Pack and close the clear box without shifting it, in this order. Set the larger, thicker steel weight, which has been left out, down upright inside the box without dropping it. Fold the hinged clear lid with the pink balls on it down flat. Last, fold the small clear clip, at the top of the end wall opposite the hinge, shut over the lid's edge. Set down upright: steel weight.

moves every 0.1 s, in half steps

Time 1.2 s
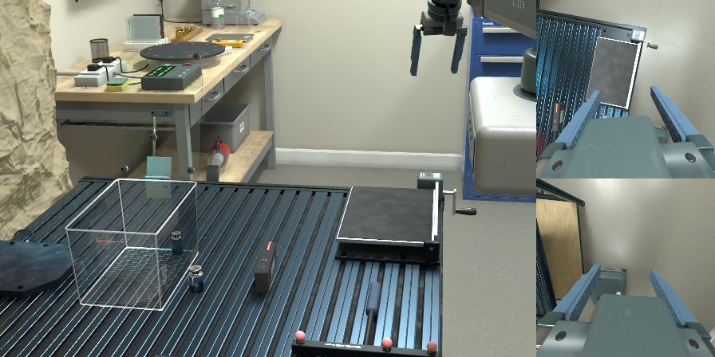C520 R723603681500600501598500479080e718540656 L584598682497592540599499511080e592540635

L383456463541480507500
L382452461539478508500
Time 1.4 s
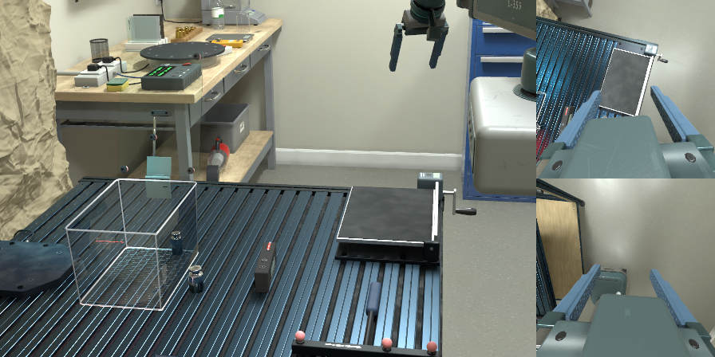C520 R723603681500600500598500479080e718540656 L572594678491584553598499518080e584540623

L383450458536478510500
L384456456528478509500
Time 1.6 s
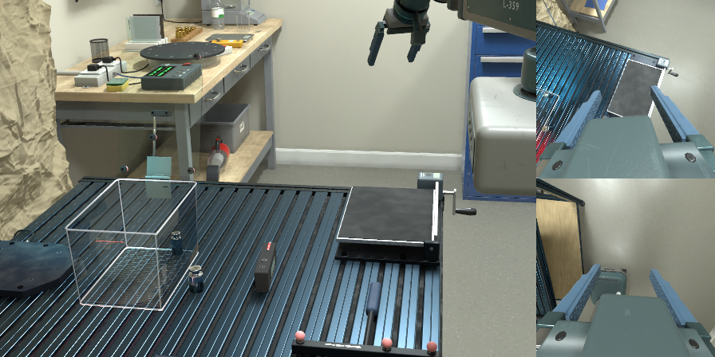C520 R723603681500600500598500479080e718540656 L559589674484577562597500526080e578540613

L380464453521476508500
L379474451514474507500
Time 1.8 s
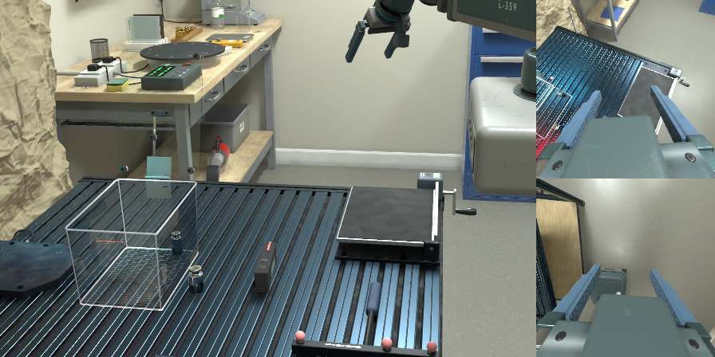C520 R723603681500600500598500479080e718540656 L546586669477572565594500534080e572540606

L378486447506472504500
L378494447503470501500
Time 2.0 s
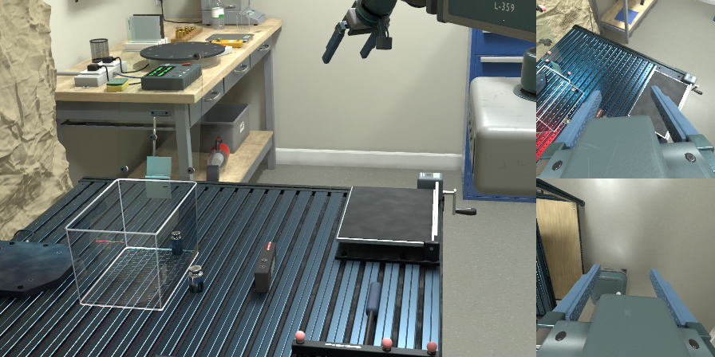C520 R723603681500600500598500479080e718540656 L533585664470571564590499544080e565540602

L375496446501468502494
L377496446499468503500
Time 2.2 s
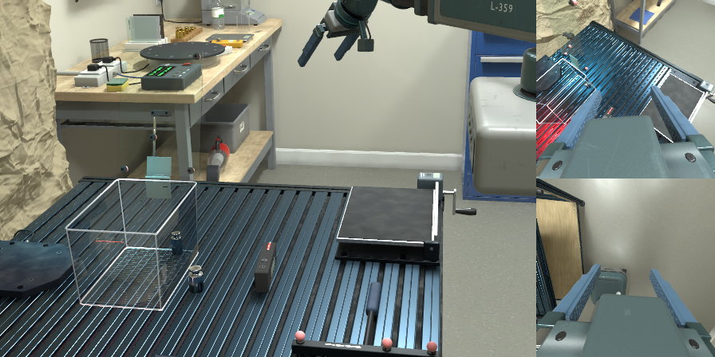C520 R723603681500600500598500479080e718540656 L519585658462571560584500554080e558540599

L379496445498468501489
L380498444500466500500
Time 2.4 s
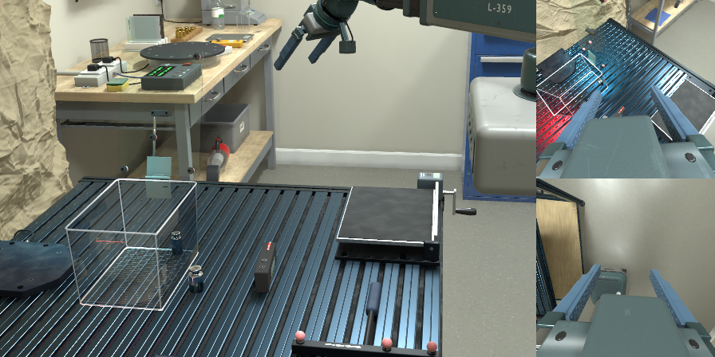C520 R723603681500600500598500479080e718540656 L506585652455571555577500563073e551540598

L378496443500466500486
L380496442500468500500
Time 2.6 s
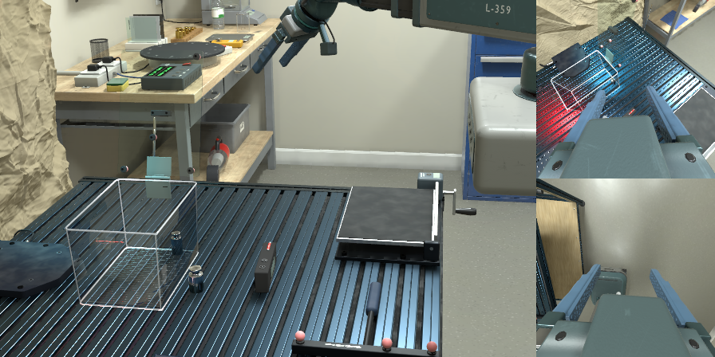C520 R723603681500600500598500479080e718540656 L493585647449571549569499572066e543540596

L382496443498470501500
L390496446498472501500
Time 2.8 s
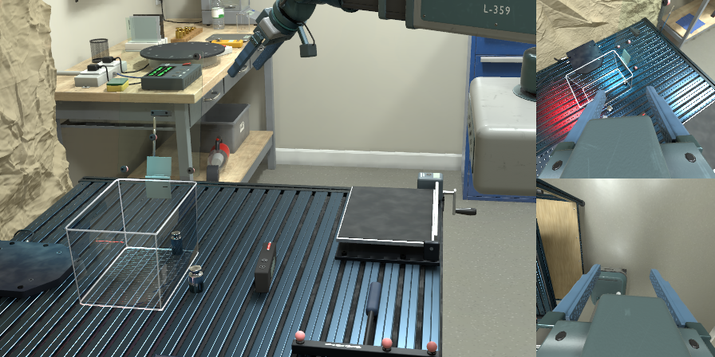C520 R723603681500600500598500479080e718540656 L481585641444571543561500579066e535540595

L403496449500476500500
L416496454500482500500
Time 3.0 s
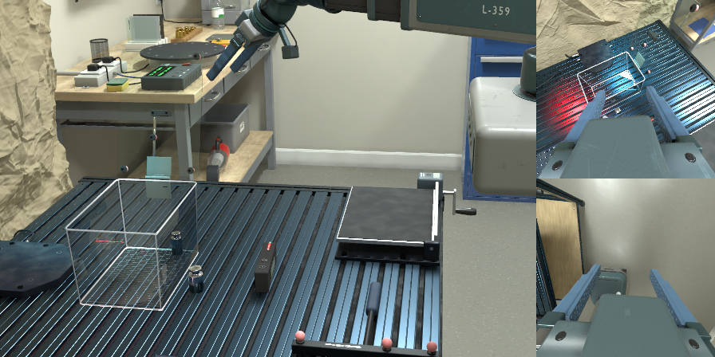C520 R723603681500600500598500479080e718540656 L470585636441571539554499584066e527540594

L425496458498484501500
L439496465498488501500
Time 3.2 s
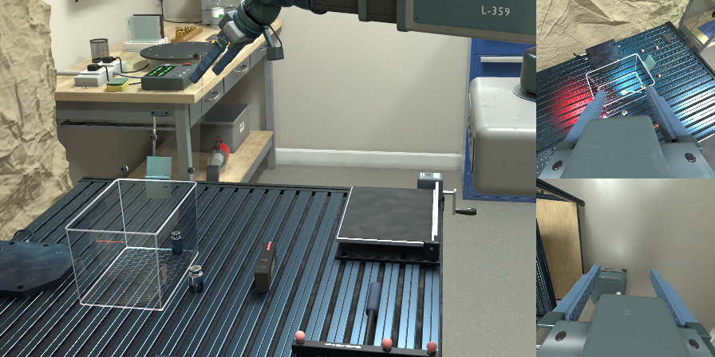C520 R723603681500600500598500479080e718540656 L463585632439571535550500587066e521540593

L450496469501490502500
L467494478
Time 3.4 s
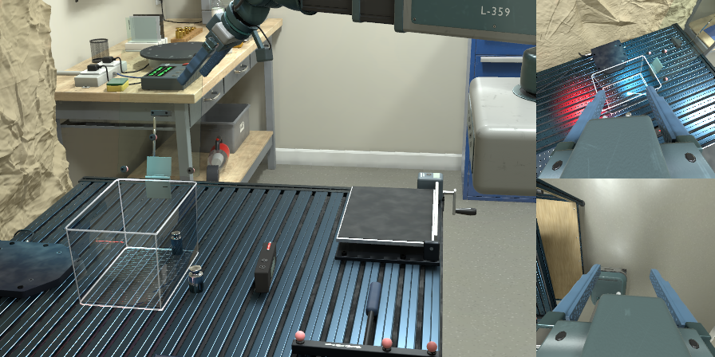C520 R723603681500600500598500479080e718540656 L458585629438571533547500588066e517540592

hold
L500496496500498500500
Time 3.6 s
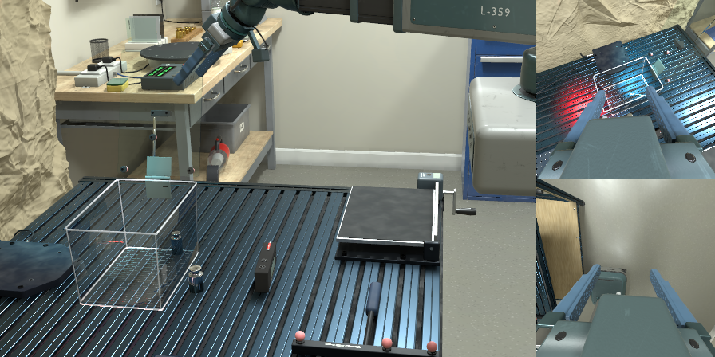C520 R723603681500600500598500479080e718540656 L457585629438571533547500588066e515540591

hold
hold
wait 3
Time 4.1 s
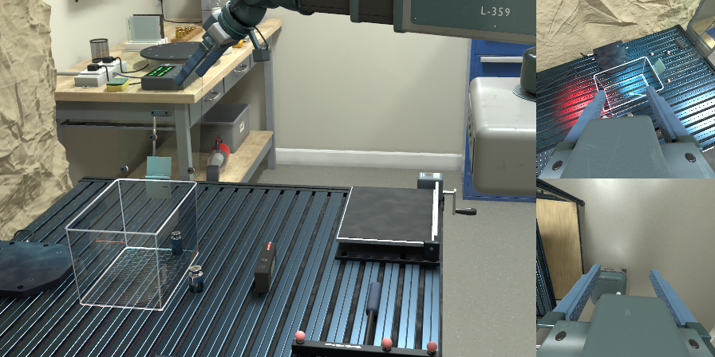C520 R723603681500600500598500479080e718540656 L457585628438571533546500589066e516540592

L503496496
hold
L502496495
hold
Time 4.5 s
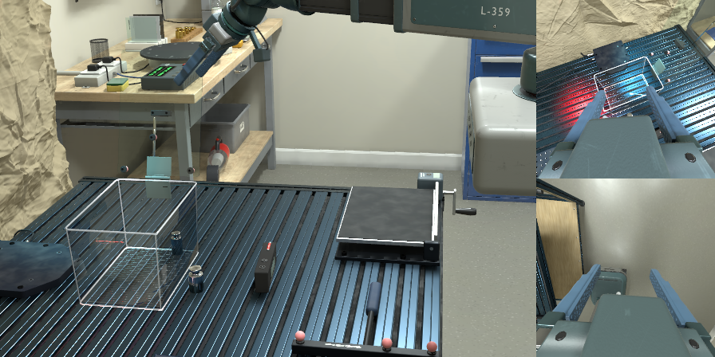C520 R723603681500600500598500479080e718540656 L457585628438571533546500589066e516540592

hold
hold
R501500497 L501500497
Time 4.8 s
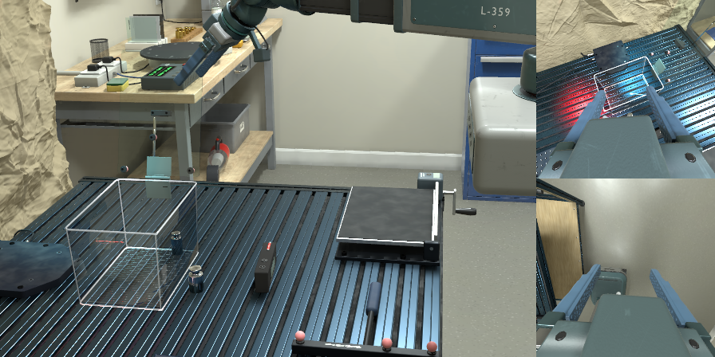C520 R723603681500600500598500479080e718540656 L457585628438571533546500589066e516540591

R501506497e500510500 L501506497e500510500
R501514497e500516500 L503512496e502516499
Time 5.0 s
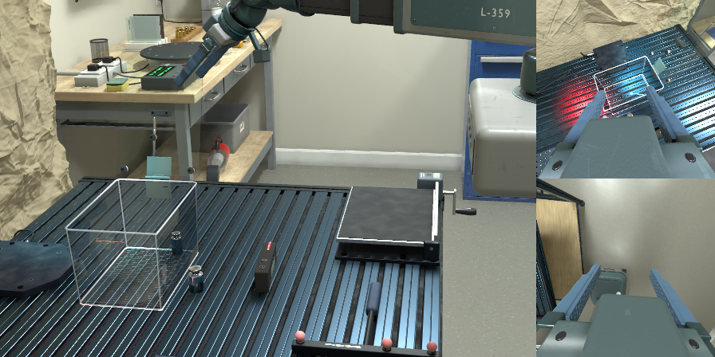C520 R723604681500600500598500479080e718541656 L457586628438571533546500589066e516541592

R501520497e500524500 L503520496e502524499
R501528497e500530500 L501526497e500530500
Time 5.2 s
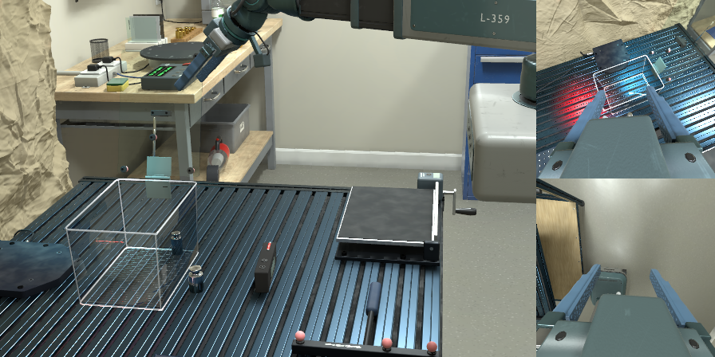C520 R723606681500600500598500479080e718544656 L457588628438571533546500589066e516544591

R501534497e500536500 L501532497e500536500
R501540497e500540500 L501538497e500540500
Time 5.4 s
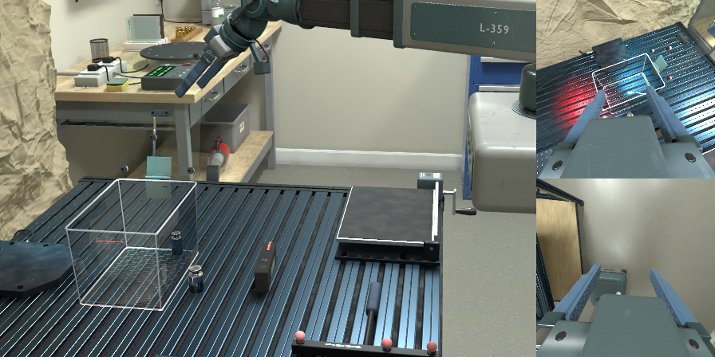C520 R723610681500600500598500479080e718547656 L457592628437571533546500589066e516547591

R501546497e500544500 L501544497e498544501
R501550497e500546500 L501550497e496546502
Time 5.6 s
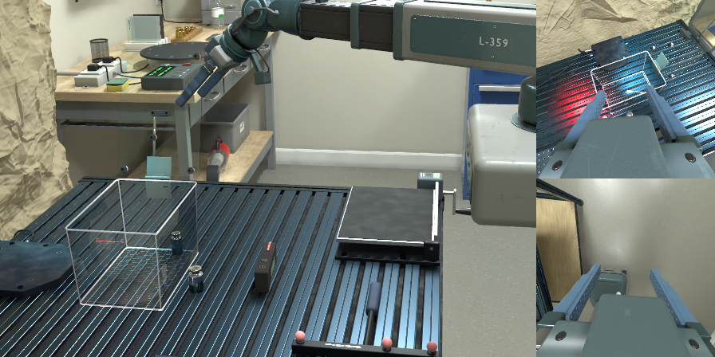C520 R723615681500600500598500479080e718552656 L457597628438571533546500589066e516552592

R501554497e499544498 L501552497e495544503
R501556497e499544498 L501552497e495544503
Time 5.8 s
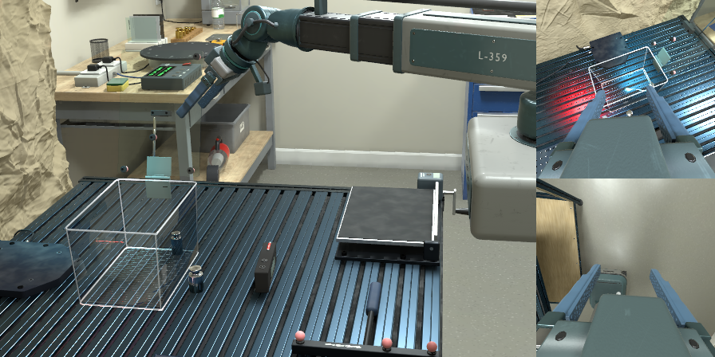C520 R723620681500600500598500479080e718557656 L457603628438572532546500589066e515557592

R501556497e499544498 L503550496e498544501
R501554497e499544498 L503546496e500544500
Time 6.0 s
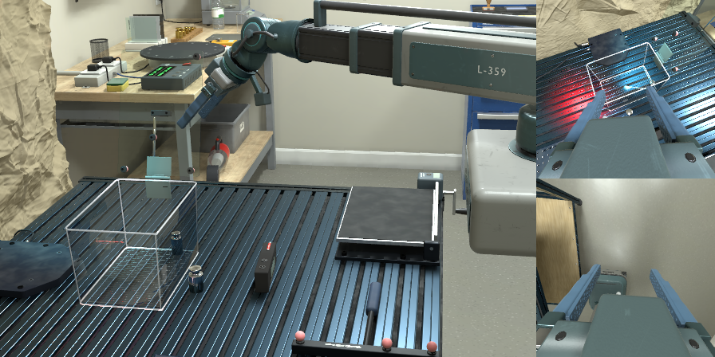C520 R723625681500600500598500479080e718562656 L457608628439572532546500589066e515562592

R503556496e499544498 L501548497e498544501
R503554496e499544498 L501548497e498544501
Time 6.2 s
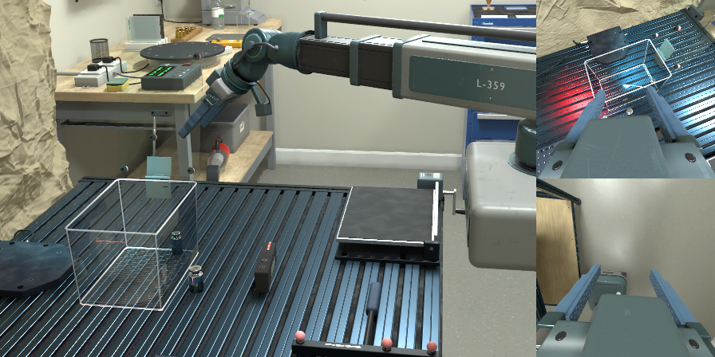C520 R723630681500600500598500479080e718567656 L457613628439572532546500589066e515567592

R501554497e499544498 L501546497e500544500
R501554497e499544498 L501546497e500544500
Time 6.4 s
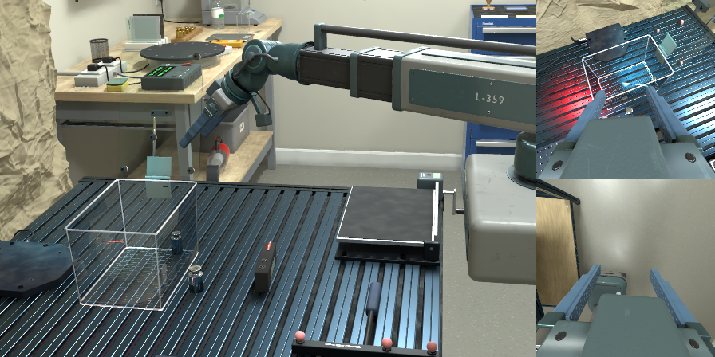C520 R723635681500600500598500479080e718572656 L457618628439572532546500589066e515572592

R501554497e499544498 L501546497e500544500
R501554497e499544498 L501548497e498544501
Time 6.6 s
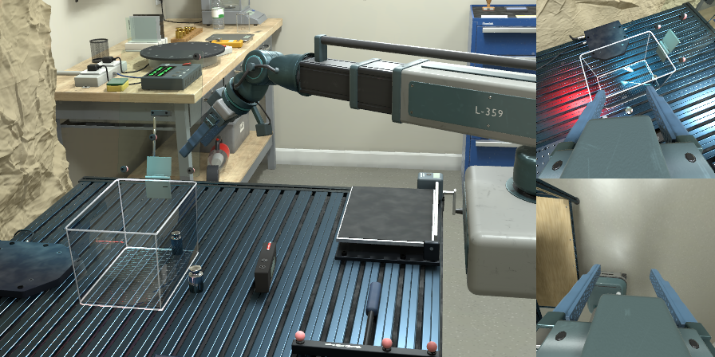C520 R723640681500600500598500479080e718577656 L457623628439572532546500589066e515577592

R501556497e499544498 L501548497e498544501
R501556497e499544498 L501548497e498544501
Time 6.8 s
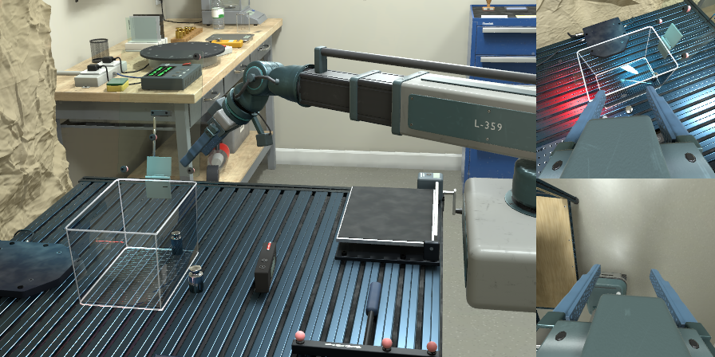C520 R723645681500600500598500479080e718582656 L457628628439572532546500589066e515582592

R501556497e499544498 L503550496e498544501
R501554497e500544500 L503546496e500544500
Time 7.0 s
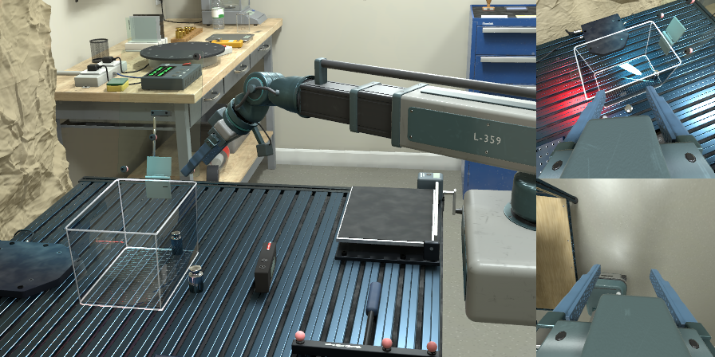C520 R723650681500600500598500479080e718587656 L457633628439572532546500589066e515587592

R501554497e500544500 L501546497e500544500
R501554497e500544500 L501548497e498544501
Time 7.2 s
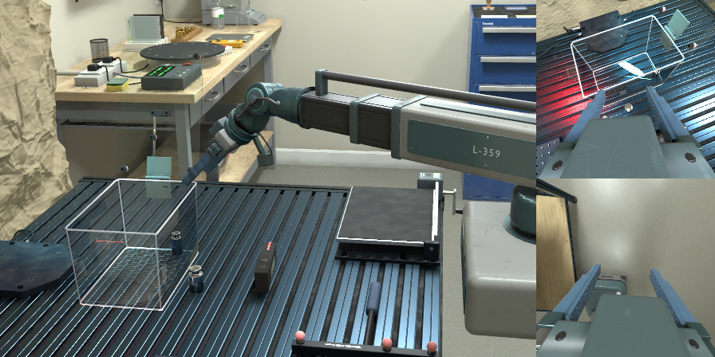C520 R723655681500600500598500479080e718592656 L457638628439572532546500589066e515592592

R501556497e500544500 L501548497e498544501
R501556497e500544500 L501548497e498544501
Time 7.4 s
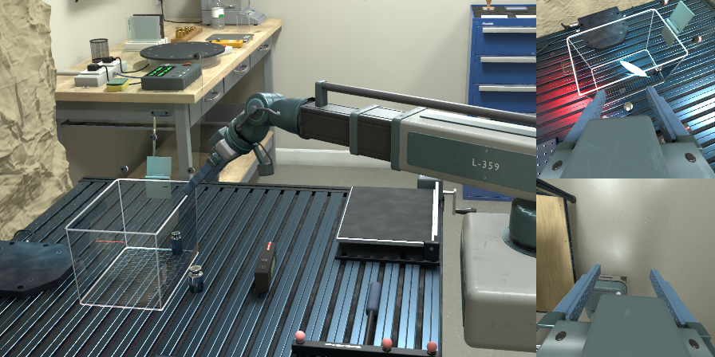C520 R723660681500600500598500479080e718597656 L457643628439572532546500589066e515597592

R501556497e500544500 L501548497e498544501
R501556497e500544500 L501548497e498544501
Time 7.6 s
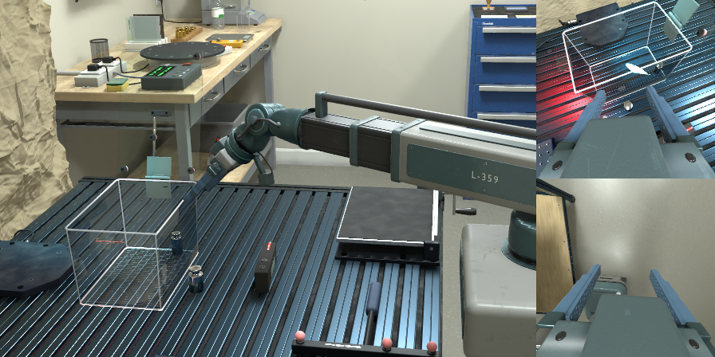C520 R723665681500600500598500479080e718602656 L457648628439572532546500589066e515602592

R501556497e500544500 L501548497e500544500
R501554497e500544500 L501546497e500544500
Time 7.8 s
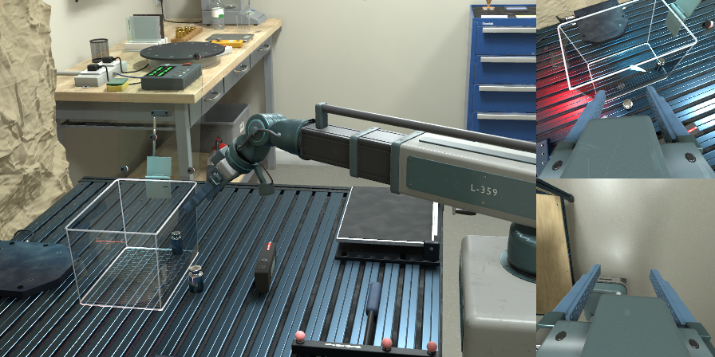C520 R723670681500600500598500479080e718607656 L457653628439572532546500589066e515607592

R501556497e500544500 L501548497e500544500
R501556497e500544500 L501548497e498544501
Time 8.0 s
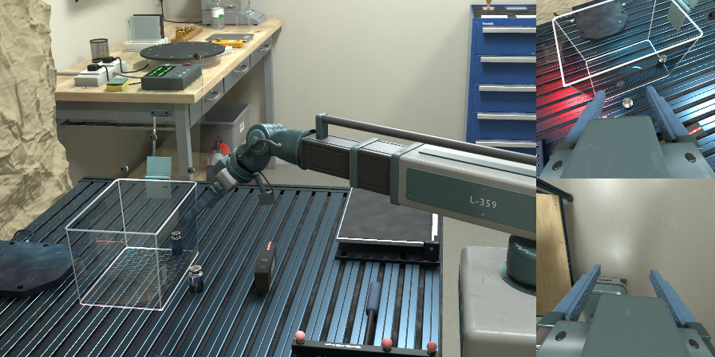C520 R723675681500600500598500479080e718612656 L457658628439572532546500589066e515612592

R501556497e500544500 L501550497e498544501
R502556499e500544500 L501548497e500544500
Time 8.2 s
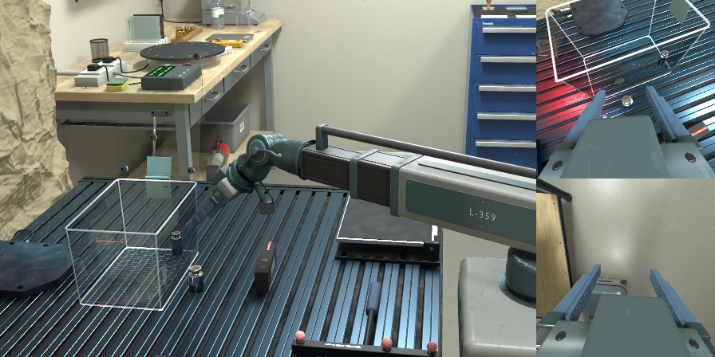C520 R723680681500600500598500479080e718617656 L457663628439572532546500589066e515617592

R502556499e500544500 L501548497e500544500
R501554497e500544500 L501546497e500544500
